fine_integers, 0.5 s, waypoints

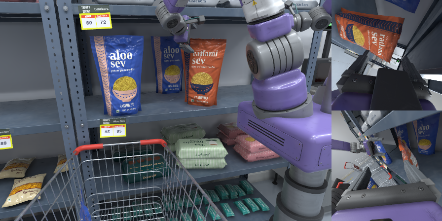R 349 -7 1267, 42 89 -19, 84 -46 -28, 94. L 447 245 1238, 67 -66 -34, 29 -19 94, 94. Camera -472 603 1242, 92 -24 -32, -26 -97 -1
34890,-702,126719,-17694,-7809,-12160,9400,44715,24465,123840,17708,8212,4863,9400

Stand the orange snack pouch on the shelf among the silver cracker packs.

34910,-705,126701,-17703,-7809,-12157,9400,43551,25622,124074,18175,8428,4543,9400
